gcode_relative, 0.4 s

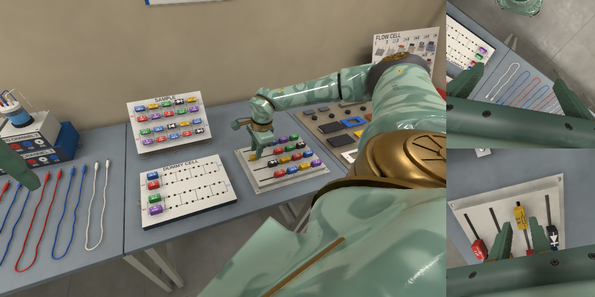R 364 -485 70, 0 0 -100, 90 -43 0, 28. L 340 77 414, 0 0 -100, 0 100 0, 110. Base. Head -44 46. Camera 94 -56 596, 50 -48 -72, -69 -72 0

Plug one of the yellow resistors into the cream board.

T1 G91 G1 X0.0 Y0.3 Z-27.5
